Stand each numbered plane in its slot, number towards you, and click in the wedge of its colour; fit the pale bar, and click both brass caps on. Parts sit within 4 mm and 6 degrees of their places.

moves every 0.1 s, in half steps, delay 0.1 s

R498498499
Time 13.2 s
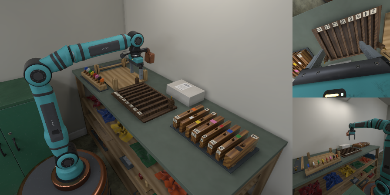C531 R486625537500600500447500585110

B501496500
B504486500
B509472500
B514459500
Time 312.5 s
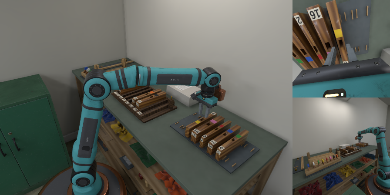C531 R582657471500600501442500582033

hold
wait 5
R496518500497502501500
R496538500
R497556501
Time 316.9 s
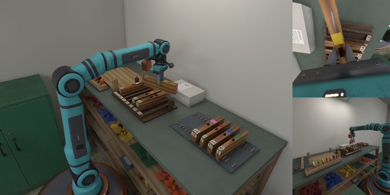C531 R522634530501600500451500413026

R414498585501416503500
R414502585501416503500
R412508584502416501500
R411520586500416500500
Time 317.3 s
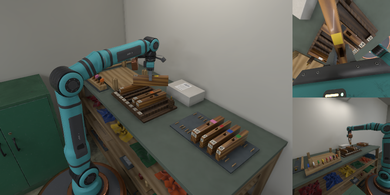C531 R507634545500600500500500400026

R415532583500418500500
R425550574500428500500
R437564560501442503500
R460564537501462503500
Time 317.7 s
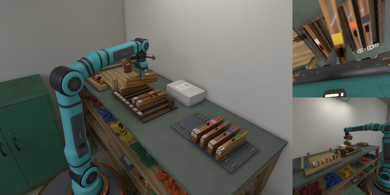C531 R493641559501600500547499412026

R479552519501480503500
R493530506
R498512499500498500500
hold
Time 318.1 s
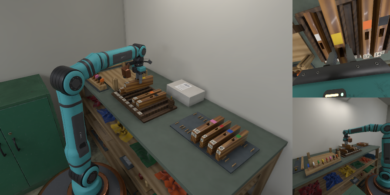C531 R489650563499600500558500418026

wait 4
R501494494
hold
hold
hold
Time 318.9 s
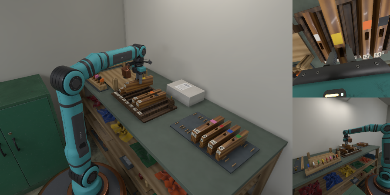C531 R489650563500600500558500418026

R501496498
hold
hold
R499496497
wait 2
R499504497
R500516496
R498536495501500498500
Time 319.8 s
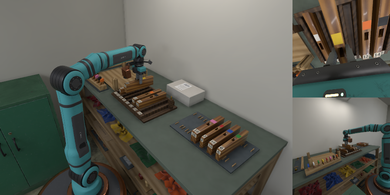C531 R489651563500600500558500418026

R498552495
R497558497
R499554497
R499546497
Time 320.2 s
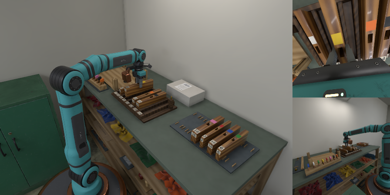C531 R489659563500600500558500418026

R499538497
R499528497
R499520497
R499510497
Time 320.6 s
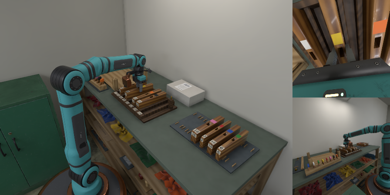C531 R489667563500600500558500418026

R499502497
hold
hold
R501500498500502500510
R501500498500502500507
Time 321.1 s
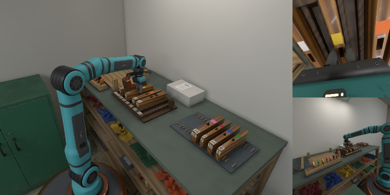C531 R489669563500600500558500418026

hold
R499496497
R499492497
R499478497
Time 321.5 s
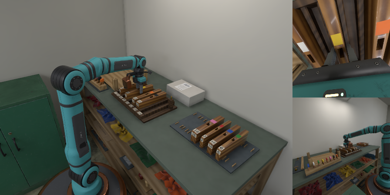C531 R489669563500600500557500418033

R499460497
R499438497
R502432494500502500500
R513440484500512500500
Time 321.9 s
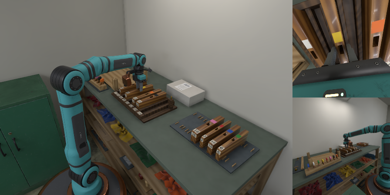C531 R489665563500600500557500418033

R529456467500526500500
R552468444500548500500
R569476425501564498513
R582482409501576498500
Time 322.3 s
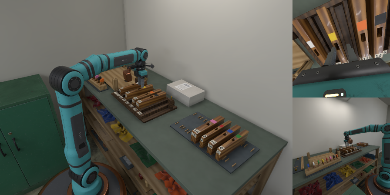C531 R494655558500600500545500411033

R587484402501580498500
R590488401500584500500
R591490404500584500500
R593492405500584500500
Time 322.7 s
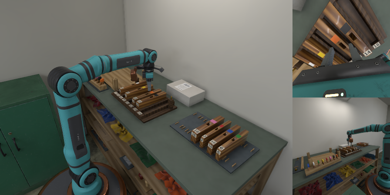C531 R509652542500600500499500400046

R592492402500584500500
R592494402498584499500
R592494402498584499500
R591494404498582499500
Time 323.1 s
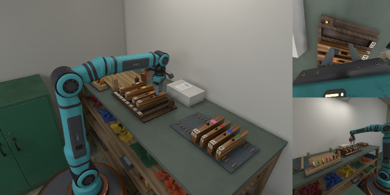C531 R525651525500600501449500414046

R591494404499582497500
R589494403499584497500
R589494403499584497500
R591492404500584500500
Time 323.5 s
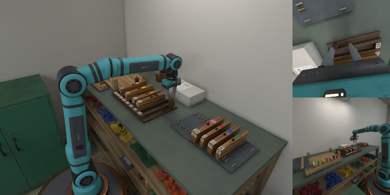C531 R541651508500600500414500450046

R591494404500582500500
R593496405498584499500
R591496404498584499500
R591496404498584499500
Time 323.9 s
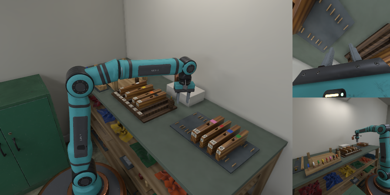C531 R558650491499600500400499499046

R591500404499582497500
R591504404499582497500
R588510407498580499500
R582516415498574499500
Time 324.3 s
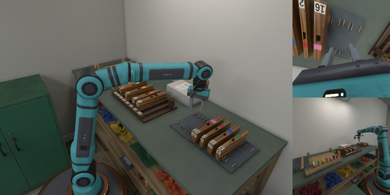C531 R574650474500600500413500549046

R567524431498562499500
R546528452499544497500
R524526473499526497500
R510516491
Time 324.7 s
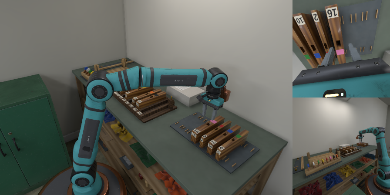C531 R587654461500600500439500579046

hold
R500498500500500500500
hold
hold
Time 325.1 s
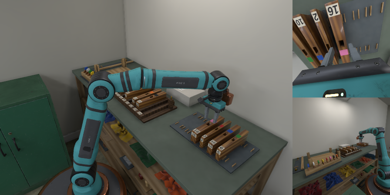C531 R589657460500600500443500582046

hold
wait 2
R495496502
R494496504
hold
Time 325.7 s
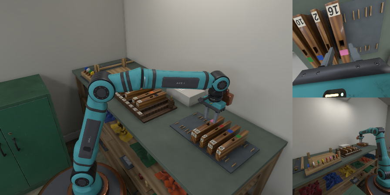C531 R589656460500600500443500582046

hold
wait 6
R497520501
R499542502
R499558502
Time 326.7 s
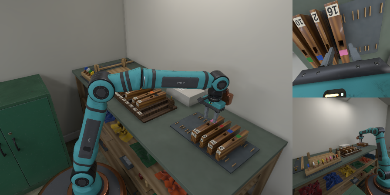C531 R588657460500600500443500582046

R497558501
R496548500
R497536501
R497520501
